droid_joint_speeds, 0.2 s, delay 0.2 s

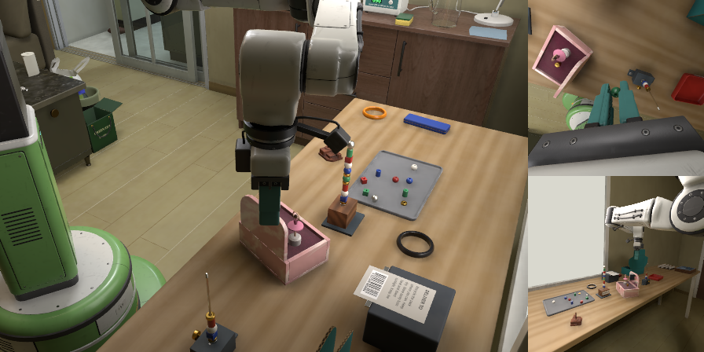R joints 56 96 96 69 -98 -87 81, 293 -581 993, 0 1 -100, -44 -90 -1, 15. Torso joints 394. Base. Camera 60 -1052 1413, 36 75 -56, 90 -43 0

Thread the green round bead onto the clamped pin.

[0.52, -0.10, -0.02, -0.51, 0.07, -0.04, -0.02, 0.88, 0.001, 0.000, 0.000, 0.00]
